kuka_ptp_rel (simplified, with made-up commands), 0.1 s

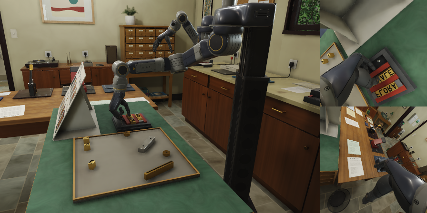R joints 93 72 -43 122 75 -108 27, 339 -402 312, 0 0 -100, 97 -26 0, 96, tips 15 -12 123, 21 106 124, 4 106 125, -13 107 122, -28 104 102. L joints -48 67 87 75 -66 -83 -6, 500 124 40, -51 -20 -84, -78 -31 54, 11, tips 15 -28 124, 15 -66 125, 7 -44 70, -10 -41 62, -21 -39 56. Torso joints 581. Base. Camera 297 1156 446, 3 -95 -32, -100 -4 2

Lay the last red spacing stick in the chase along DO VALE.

L: PTP_REL {A1 -0.70, A2 -0.15, A3 0.15, A4 0.78, A5 0.16, A6 -0.14, A7 -0.09}
L: SET_little({little_x -0.2, little_y 0.0, little_z 1.0})
